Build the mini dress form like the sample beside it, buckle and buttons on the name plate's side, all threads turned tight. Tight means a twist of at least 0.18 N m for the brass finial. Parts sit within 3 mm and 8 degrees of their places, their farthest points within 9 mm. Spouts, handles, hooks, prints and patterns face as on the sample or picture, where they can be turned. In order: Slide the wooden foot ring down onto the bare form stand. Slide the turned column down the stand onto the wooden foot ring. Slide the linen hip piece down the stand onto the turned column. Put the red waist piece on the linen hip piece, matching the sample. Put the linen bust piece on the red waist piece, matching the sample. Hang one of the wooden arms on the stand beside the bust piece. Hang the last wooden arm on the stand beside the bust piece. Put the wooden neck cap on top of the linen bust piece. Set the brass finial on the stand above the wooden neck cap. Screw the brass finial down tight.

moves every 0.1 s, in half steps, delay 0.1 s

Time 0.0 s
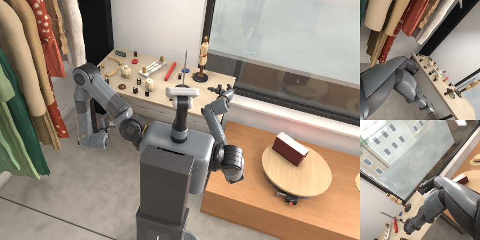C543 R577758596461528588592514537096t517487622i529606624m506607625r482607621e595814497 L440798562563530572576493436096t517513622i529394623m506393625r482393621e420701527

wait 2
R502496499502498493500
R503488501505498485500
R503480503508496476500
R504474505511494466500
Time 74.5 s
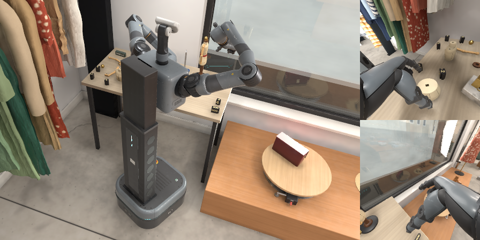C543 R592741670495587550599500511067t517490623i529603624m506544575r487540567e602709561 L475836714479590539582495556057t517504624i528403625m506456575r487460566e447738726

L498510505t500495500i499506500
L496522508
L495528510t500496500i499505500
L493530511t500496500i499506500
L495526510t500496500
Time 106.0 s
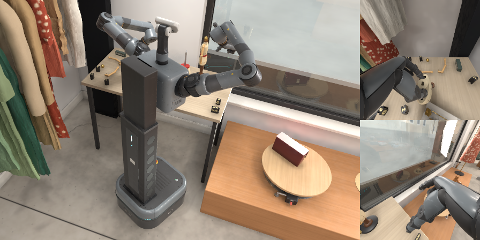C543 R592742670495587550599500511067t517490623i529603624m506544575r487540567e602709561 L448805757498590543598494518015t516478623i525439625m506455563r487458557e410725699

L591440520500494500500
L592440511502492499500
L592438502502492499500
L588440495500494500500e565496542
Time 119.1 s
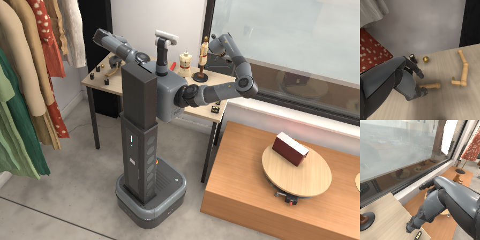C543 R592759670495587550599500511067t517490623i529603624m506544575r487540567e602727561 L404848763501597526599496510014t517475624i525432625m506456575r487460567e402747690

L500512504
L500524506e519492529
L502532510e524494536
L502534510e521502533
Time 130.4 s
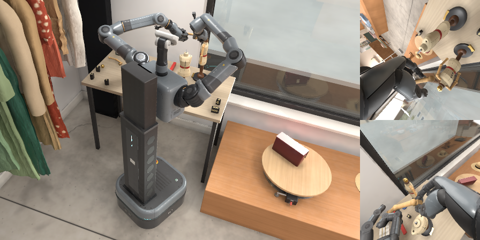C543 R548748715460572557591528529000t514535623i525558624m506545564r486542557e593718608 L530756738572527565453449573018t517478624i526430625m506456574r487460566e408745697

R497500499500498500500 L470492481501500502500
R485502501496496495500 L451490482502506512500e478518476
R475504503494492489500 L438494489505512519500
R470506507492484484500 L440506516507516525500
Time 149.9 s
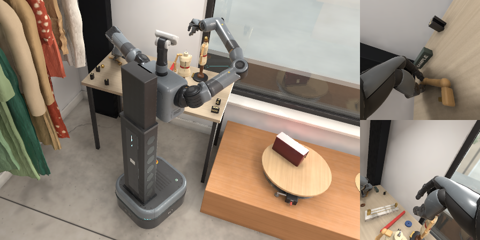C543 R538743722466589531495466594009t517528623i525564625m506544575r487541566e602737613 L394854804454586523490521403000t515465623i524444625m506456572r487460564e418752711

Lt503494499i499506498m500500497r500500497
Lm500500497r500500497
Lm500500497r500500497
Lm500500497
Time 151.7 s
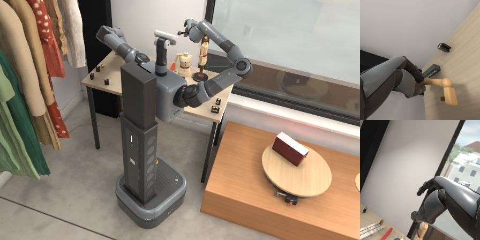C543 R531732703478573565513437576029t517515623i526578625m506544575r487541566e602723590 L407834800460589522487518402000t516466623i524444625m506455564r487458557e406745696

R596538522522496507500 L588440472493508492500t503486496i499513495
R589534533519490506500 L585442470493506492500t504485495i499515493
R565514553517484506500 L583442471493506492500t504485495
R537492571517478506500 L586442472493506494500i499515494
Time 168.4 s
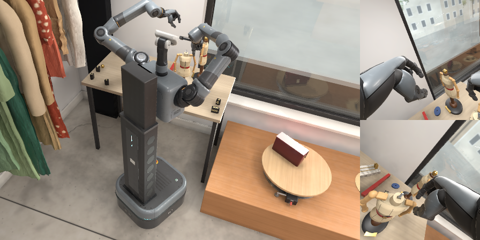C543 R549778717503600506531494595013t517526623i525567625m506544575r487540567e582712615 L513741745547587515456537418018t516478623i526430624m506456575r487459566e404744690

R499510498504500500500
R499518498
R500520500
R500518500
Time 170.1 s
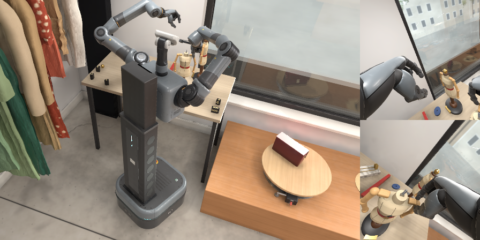C543 R548782718502600508531491595006t517530624i525561626m506544575r487540567e583712615 L513741745547587515456537419018t516478623i526430624m506456575r487459566e404744690

Rt501511497i499490496
Rt501508498i500493498 L498502501t500504500i500496500
Rt501502500i500498500m500500501r500500501 L489512504503498501500t501508500i501492500
Rt500499500i500501500m500500503r500500502 L476524509505496502500
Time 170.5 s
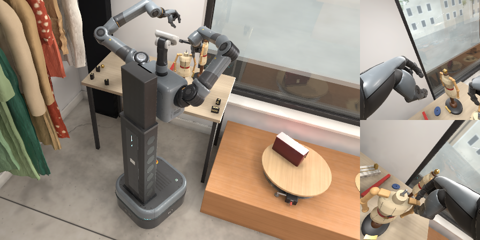C543 R548782718502600508531491595004t517531623i525560624m506544572r487540564e583712615 L513742746547587515456537419020t516478623i526429624m506456575r487459566e404744690

Rt500498500i500502500 L461540521513488506500t500504500
R502496499t500497500i500502500m500500501 L451556533519482510500
R504484499t500497500i500503500e497492493 L448566543519480512500
R507470497503500501500t500494500i500506500 L446572550518480513500
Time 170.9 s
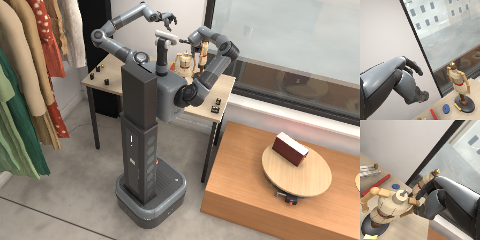C543 R549782717502600508531491595008t517529623i525562625m506544574r487540566e583712615 L505750750541587526460543419030t517485623i526422624m506456575r487459566e399745682

R513450495508498504500i500507500 L447572554518480513500e492500473
R520432490512494508500r500500501 L449570557515480511500e496498484
R530424478518492513500 L450568561513482512500e500494494
R541424466522490513500m500500501 L453564562509484512500e504492505
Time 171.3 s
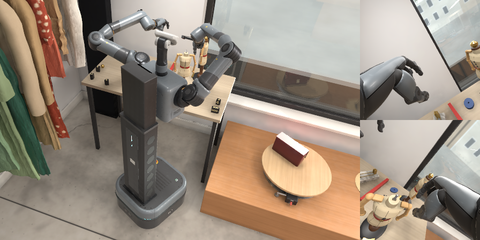C543 R551771717499599513529488595017t517523623i526569625m506544574r487540566e586711609 L493766762528586542468550419030t517485623i526422624m506456575r487459566e397745676

R548428457523490515500 L461544566506486511500e508492521
R553432453523490515500 L466528564506488511500e510494528
R551438453523490515500 L454538536504488511500
R548444457520492514500 L437556504500490511500
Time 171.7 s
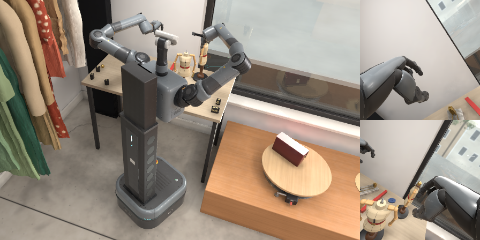C543 R561755709487595530525474593017t516523623i526570625m506544575r487540567e597715589 L483776777516586549472552419030t517485623i526422624m506456575r487459566e399743679

R539450462517492511500 L427568489498492507500
R529460470514494510500 L425576487496492508500e489502459
R522472483509496507500 L430580490492494507500e492502467
R516484492 L433582491489496506500e497496474
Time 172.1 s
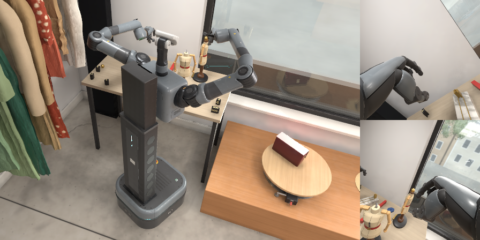C543 R569744701477588542522463590017t516523623i526570625m506544575r487540567e603723575 L468790776507587549474549417030t517485623i526422624m506456575r487459566e397743671

R509492495 L433582493488496507500e500490483
L433582491485498506500e504484492
L433582491481500505500e507478502
L435580492480500503500e514470514
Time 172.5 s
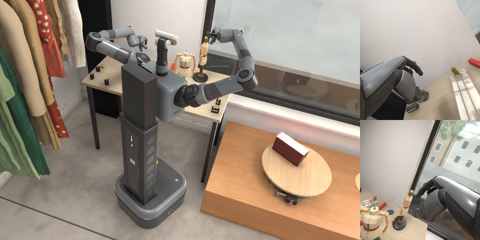C543 R572742699475587543522462590017t516523623i526570625m506544575r487540567e603724573 L453808773502591541474540412030t517485623i526422624m506456575r487459566e396741667

L449568494482500503500
L459554494484502502500
L467548493485502501500e526466535
L467540497490500502500e538460544
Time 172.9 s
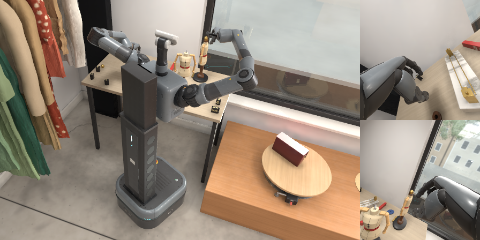C543 R571742699475587542522462590017t516523623i526570625m506544575r487540567e603724573 L441823771501596528472527408030t517485623i526422624m506456575r487459566e400734672

R500500500 L470528500492498501500e552450549
L482526498491500499500
L488526496491502499500
L485524495492500501500
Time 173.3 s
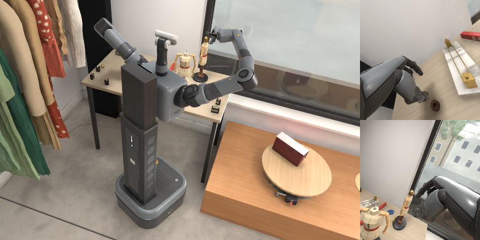C543 R571742699475587542522462590017t516523623i526570625m506544575r487540567e603724573 L436830770501598521472520406030t517485623i526422624m506456575r487459566e411725682

L483522496492500501500
L482520498494500500500
L484522497494502500500e511504519
L482524498492502501500e515506522
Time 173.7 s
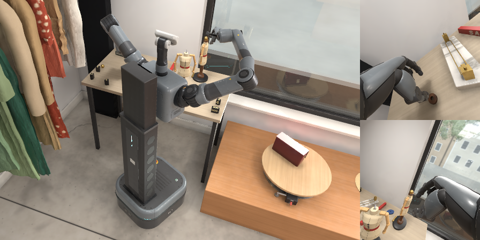C543 R571742699475587542522462590017t516523623i526570625m506544575r487540567e603724573 L433835769501599515471515405030t517485623i526422624m506456575r487459566e417723689

L476538498485502501500e525510538
L473548497483502500500e526518546
L482544498
L491530499496500500500
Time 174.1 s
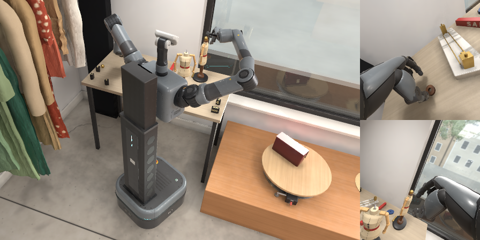C543 R572742699475587542522462590017t516523623i526570625m506544575r487540567e603724573 L428843769501600505469505405030t517485623i526422624m506456575r487459566e421725696

L496512500
hold
hold
hold
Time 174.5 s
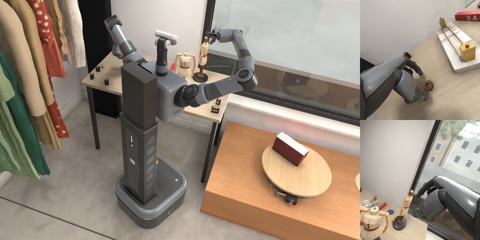C543 R571742699475587542522462590017t516523623i526570625m506544575r487540567e603724573 L427847768501600503469503405030t517485623i526422624m506456575r487459566e420728698

L503510501499502503500
L505522502500502504500
L505528502
L501530502
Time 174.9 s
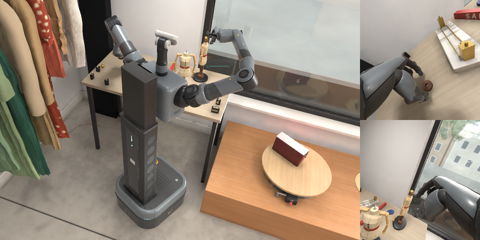C543 R571742699475587542522462590017t516523623i526570625m506544575r487540567e603724573 L428849769499600503468503405030t517485623i526422624m506456575r487459566e420729699

L501526502
L501518502
hold
hold
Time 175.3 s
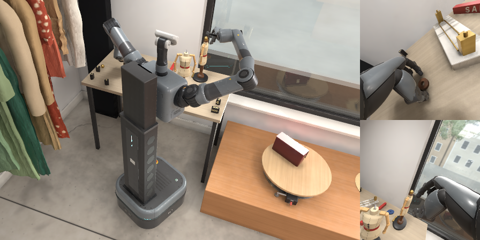C543 R571742699475587542522462590017t516523623i526570625m506544575r487540567e603724573 L428855769499600503468503405030t517486623i526422624m506456575r487459566e417734700

Lt500500501
hold
Lt501497500i500502500
Lt500495500i499504501
L500502500i499504501
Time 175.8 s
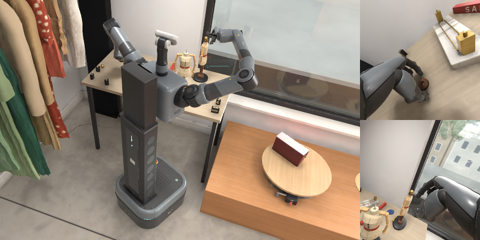C543 R572742699475587542522462590017t516523623i526570625m506544575r487540567e603724573 L428854769499600503468502405029t517484624i526422624m506456575r487459566e417734700

Lt500495500i499505500
Lt500495500i499506500
Li499506500
Lt500495500i499506500
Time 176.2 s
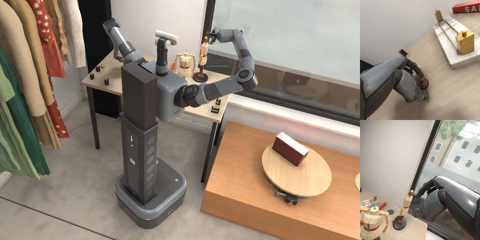C543 R572742699475587542522462590017t516523623i526570625m506544575r487540567e603724573 L428854769499600503468502405023t516482624i526428625m506456575r487459566e417734700

Lt500494500i499507500
Lt501494500i500507500
Lt501493500i500507500
Lt501495499i500504499
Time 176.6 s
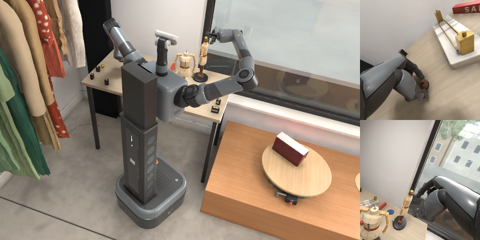C543 R572742699475587542522462590017t516523623i526570625m506544575r487540567e603724573 L428854769499600503468502405017t516480624i525436626m506456575r487459566e417734700

Lt501490498i499507497m500500498r500500498
Lt501486497i499510496m500500497r500500497
Lm500500497r500500497
Li499511496m500500497r500500497
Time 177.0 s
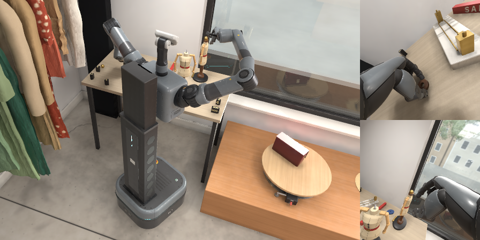C543 R572742699475587542522462590017t516523623i526570625m506544575r487540567e603724573 L428854769499600503468502405015t516479624i525437625m506456573r487459565e417734700

Lt502487497m500500497r500500497
Lm500500497r500500497
L499500503
L499494503t503487498i499511497m500500497r500499497
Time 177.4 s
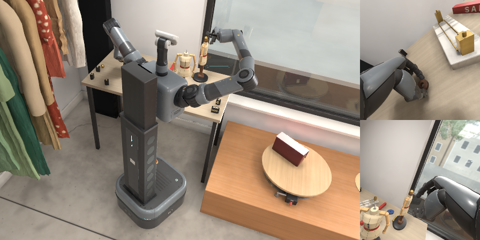C543 R572742699475587542522462590017t516523623i526570625m506544575r487540567e603724573 L428854769499600503468502405015t515478624i525438625m506456569r487459561e417734700

L501484502t503488498m500500497
L504470500t503491499i499508498m500500497r500499498
L511454502503500497500t502494499i499507498
L529436504507498489500m500500501r500500501
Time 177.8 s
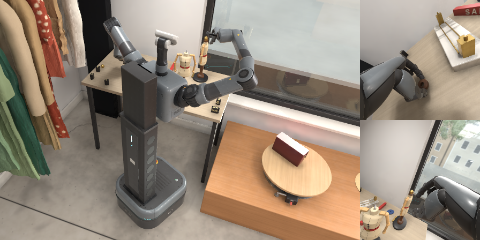C543 R571742699475587542522462590017t516523623i526570625m506544575r487540567e603724573 L428851769499600503468503405015t516478624i525437625m506456565r487458558e419731700

L549426505508498482500
L569428506508496482500t502493499m500500502r500500502
L584438509508496482500t502491499r500500501
L594446512508496482500t501492499
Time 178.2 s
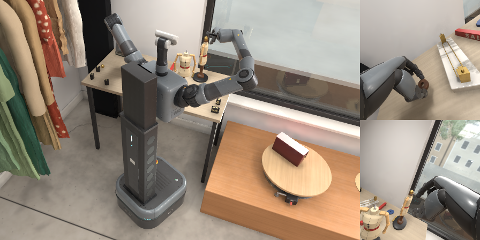C543 R571742699475587542522462590017t516523623i526570625m506544575r487540567e603724573 L438837771509599509470511405015t516478624i525437625m506456566r487458559e421723694

L596454511509498484500t501493499
L598462510508498486500
L600466510506498487500
L602466509505500490500
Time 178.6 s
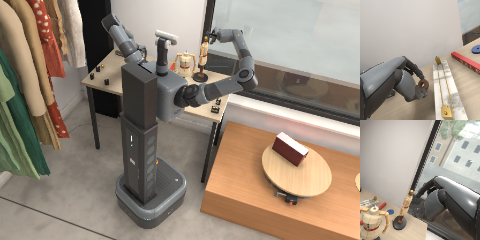C543 R572742699475587542522462590017t516523623i526570625m506544575r487540567e603724573 L460826773521597516475521406015t516478624i525437625m506456567r487458559e417723689

L605464506505500490500
L603460500505498492500
L602456494504498494500
L600450486502500495500
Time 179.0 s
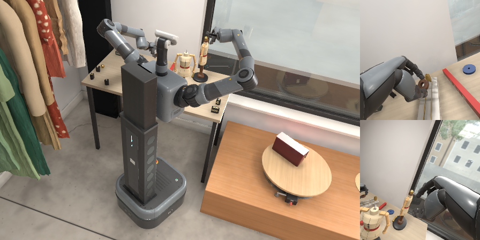C543 R571742699475587542522462590017t516523623i526570625m506544575r487540567e603724573 L482819775528594520478526406015t516478624i525437625m506456567r487458559e410733692

L596448481503500497500
L590444473t502491499i499508498
L587442465t502490498i499509497m500500499r500500499
L582438457498502501500t502489498i499510497m500500498r500499498
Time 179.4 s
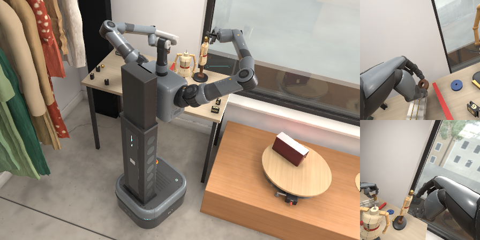C543 R571742699475587542522462590017t516523623i526570625m506544575r487540567e603724573 L503808772530593522479529406015t516478624i525437625m506456567r487458559e412738698

L576436452497502503500t502488498i499512497m500500497
L568434447498502505500t502487498i499512496m500499498r500499498
L563432440496502508500
L560430437496502508500
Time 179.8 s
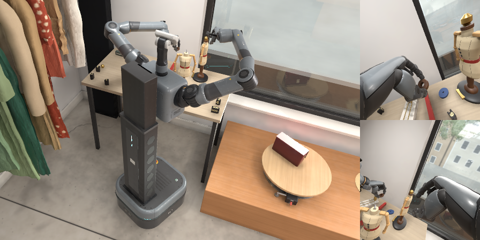C543 R572742699475587542522462590017t516523623i526570625m506544575r487540567e603724573 L520794762528594520478527406015t516477624i525437625m506455564r486457557e416743706

L555430435495502510500m500500499
L550428432494504513500
L543428431494504513500
L532428426492504514500e573496537
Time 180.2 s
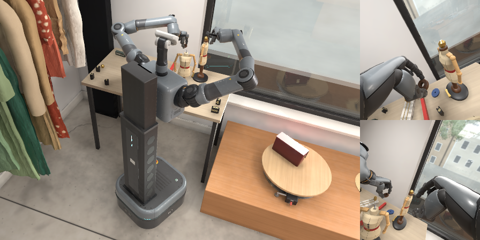C543 R571742699475587542522462590017t516523623i526570625m506544575r487540567e603724573 L532778748522596516475522406015t515478624i525437625m506455563r486457557e427748716

L519428420491504516500e572482527
L501432416492504518500
L487450419492504518500
L485492437492502518500
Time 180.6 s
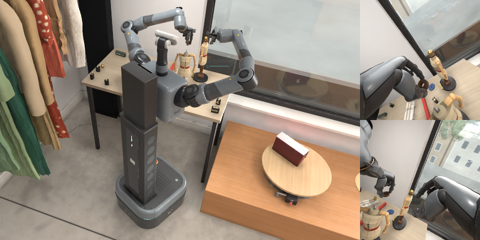C543 R572742699475587542522462590017t516523623i526570625m506544575r487540567e603724573 L537763730511599510471513405015t515478624i525437625m506455563r486457556e442746723

L490530457491502516500e518494504
L495540481493502511500
L498532494t503491498i499509497
L499518498t503494499i500506498m500500502r500501501
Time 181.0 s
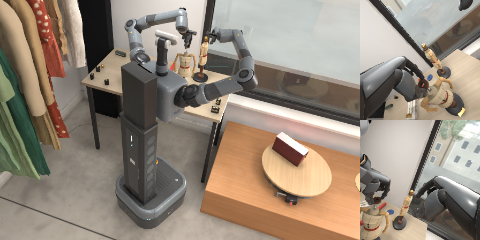C543 R572742699475587542522462590017t516523623i526570625m506544575r487540567e603724573 L535765720501600504468504405015t515478624i525437625m506455563r486457556e446744724

L500504500498500501500m500501503r500501502
Lt502493499r500501502
L500500500t501493499m500500502r500501502
hold
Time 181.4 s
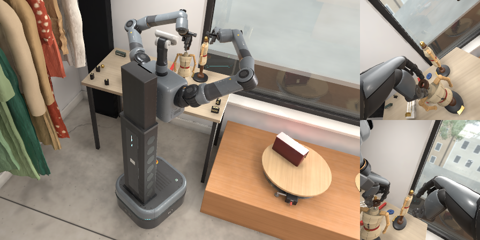C543 R571742699475587542522462590017t516523623i526570625m506544575r487540567e603724573 L534768720500600503468503405015t517478624i525437625m506456566r487458558e446745724

L496504501
L495508504498500501500
L497510503
L498512501
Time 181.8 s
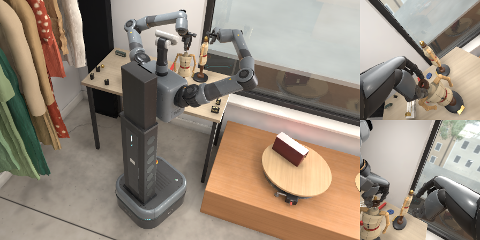C543 R572742699475587542522462590017t516523623i526570625m506544575r487540567e603724573 L534769720500600503468503405016t517478624i525437625m506455567r487459559e445745724

L500512500
L500512500
L500510500
L500508500
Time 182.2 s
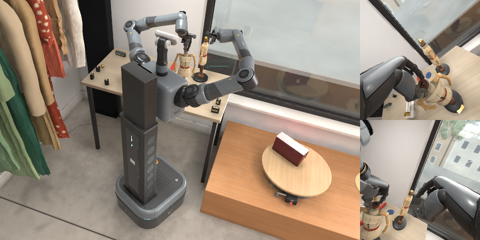C543 R572742699475587542522462590017t516523623i526570625m506544575r487540567e603724573 L534771720500600502468502405016t517478624i525437625m506455567r487459559e445746724

hold
hold
hold
L500506500
L500512500
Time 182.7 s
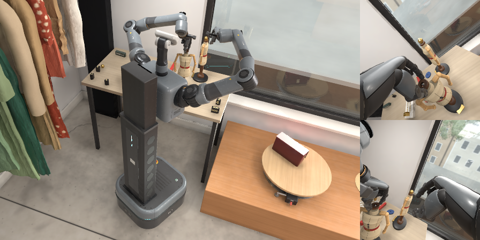C543 R572742699475587542522462590017t516523623i526570625m506544575r487540567e603724573 L534772720500600502468502405016t517478624i525437625m506455567r487459559e444746724

L500516500
L499514498498500501500
L499508498
hold
